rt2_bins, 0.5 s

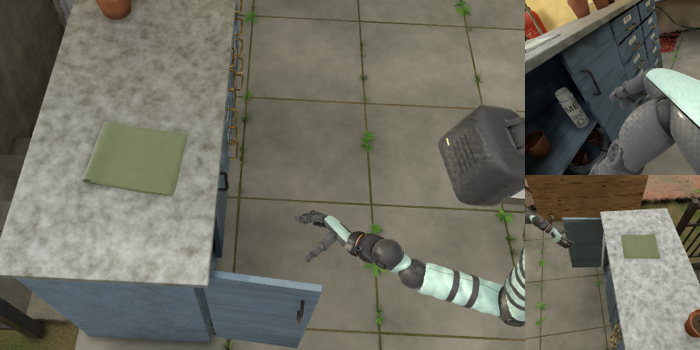R 420 -147 784, 79 18 -59, 23 -97 0, 96, tips 15 -11 123, 26 104 125, 5 104 126, -16 104 122, -39 100 104. Base. Camera 529 396 2102, 1 -48 -87, -100 -8 3

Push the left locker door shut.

0 94 172 146 124 142 155 0 128 128 128 128 128 128 128 128 128 128 128 128 128 128 128 128 128 128
